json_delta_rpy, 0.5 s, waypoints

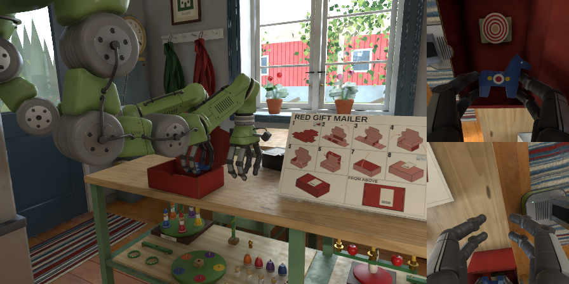R 516 -298 111, 0 0 -100, -98 19 0, 39, tips 18 -27 147, 18 28 147, -18 27 147, -18 -28 147. L 576 -83 85, 0 1 -100, 100 -9 0, 65, tips 18 42 146, 18 -40 146, -18 -39 146, -18 40 146. Base. Camera -306 -697 403, 83 52 -21, 52 -85 -3

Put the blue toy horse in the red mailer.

{"right": {"position": {"x": 0.4, "y": -0.4, "z": -0.3}, "rotation": {"roll": 0.0, "pitch": 0.1, "yaw": 0.0}, "index": {"index_x": 0.0, "index_y": 0.5, "index_z": 0.0}, "middle": {"middle_x": 0.0, "middle_y": 0.1, "middle_z": -0.1}, "ring": {"ring_x": 0.0, "ring_y": -0.3, "ring_z": 0.1}}, "left": {"position": {"x": -0.6, "y": 1.4, "z": -65.7}, "rotation": {"roll": -0.4, "pitch": -0.3, "yaw": 0.0}, "grip": 0.40, "thumb": {"thumb_x": 0.0, "thumb_y": -9.2, "thumb_z": -0.8}, "index": {"index_x": 0.0, "index_y": 13.9, "index_z": -1.7}, "middle": {"middle_x": 0.0, "middle_y": 13.3, "middle_z": -1.8}, "ring": {"ring_x": 0.0, "ring_y": -15.2, "ring_z": -1.8}}, "base": {"forward": 0.1, "left": 0.0, "turn_left": 0.0}}
